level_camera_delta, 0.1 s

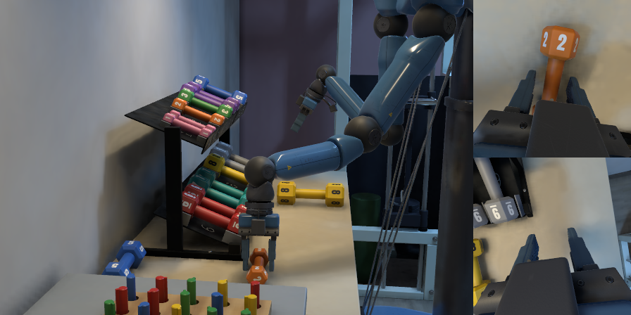R 223 374 2339, -47 88 9, 17 -1 99, 49. L 52 561 1417, -1 98 -20, -100 0 9, 51. Base. Camera 587, 0 21 98, 100 0 0

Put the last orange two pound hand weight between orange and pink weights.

R500500500 L499507498500500500500 B500500500
